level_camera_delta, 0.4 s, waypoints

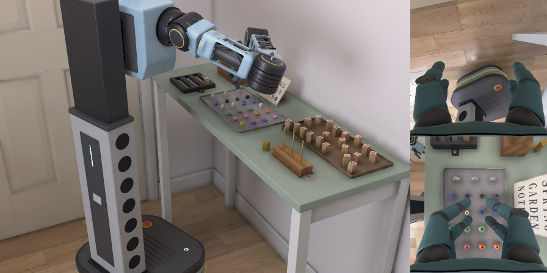R 120 707 1752, -19 87 45, 90 -3 43, 24, tips 19 -20 131, 19 20 131, -19 20 131, -19 -20 131. L -451 1162 1970, 0 100 0, 96 0 30, 112, tips 19 66 131, 19 -66 131, -19 -66 131, -19 66 131. Base. Camera 1626, -1 47 88, 100 1 0

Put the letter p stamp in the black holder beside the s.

R594499361498497500500m500500500r500500500 L500500500500500500500 B500500500
